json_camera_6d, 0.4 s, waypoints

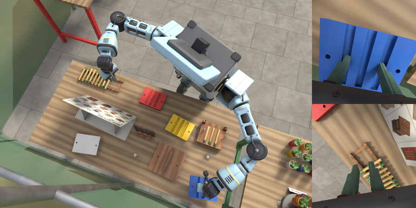R -293 -172 1472, 3 33 94, -69 69 -22, 20. L 294 518 1349, 2 33 94, 99 13 -7, 56. Base. Camera 1540, -3 -33 -94
{"right": {"position": [-0.293, -0.172, 1.472], "rotation": [0.721, 0.646, -0.251, -0.692, 0.688, -0.216], "gripper": 0.020}, "left": {"position": [0.294, 0.518, 1.349], "rotation": [0.147, -0.933, 0.327, 0.989, 0.131, -0.070], "gripper": 0.056}, "base": [0.000, 0.000, 0.000]}

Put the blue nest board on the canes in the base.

{"right": {"position": [-0.293, -0.172, 1.473], "rotation": [0.721, 0.646, -0.251, -0.692, 0.688, -0.216], "gripper": 0.020}, "left": {"position": [0.265, 0.383, 1.268], "rotation": [0.330, -0.921, 0.207, 0.942, 0.309, -0.129], "gripper": 0.046}, "base": [0.000, 0.000, 0.000]}
